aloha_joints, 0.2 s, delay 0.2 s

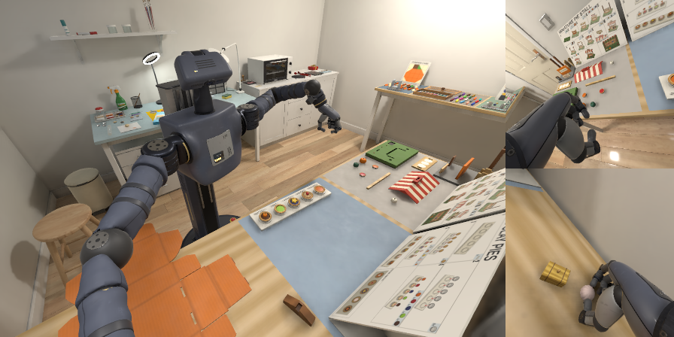R joints 81 55 -82 39 102 -51 -25, 669 -568 5, 0 0 -100, 100 5 0, 14, tips 17 26 106, 17 65 108, 6 44 70, -10 40 62, -21 40 56. L joints 88 105 -65 127 84 -78 35, 381 449 171, 0 0 -100, -98 -20 0, 12, tips 17 -27 107, 17 -66 108, 6 -43 74, -10 -40 66, -22 -39 60. Torso joints 554. Base. Camera 695 -490 621, -53 63 -57, 78 63 -3
[1.543, 1.838, -1.133, 2.224, 1.463, -1.357, 0.617, 0.13, 0.017, -0.027, 0.107, 0.017, -0.066, 0.108, 0.006, -0.043, 0.074, -0.010, -0.040, 0.066, -0.022, -0.039, 0.060, 1.407, 0.957, -1.433, 0.677, 1.772, -0.897, -0.436, 0.14, 0.017, 0.026, 0.106, 0.017, 0.065, 0.108, 0.006, 0.044, 0.070, -0.010, 0.040, 0.062, -0.021, 0.040, 0.056, 0.554, 0.000, 0.000, 0.000]

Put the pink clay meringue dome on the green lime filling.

[1.544, 1.837, -1.132, 2.224, 1.464, -1.359, 0.617, 0.13, 0.017, -0.028, 0.107, 0.017, -0.066, 0.108, 0.006, -0.043, 0.074, -0.010, -0.040, 0.066, -0.021, -0.039, 0.059, 1.546, 1.039, -1.533, 0.865, 1.729, -0.948, -0.292, 0.11, 0.017, 0.027, 0.106, 0.018, 0.061, 0.107, 0.006, 0.044, 0.067, -0.010, 0.041, 0.060, -0.021, 0.041, 0.054, 0.553, 0.000, 0.000, 0.000]
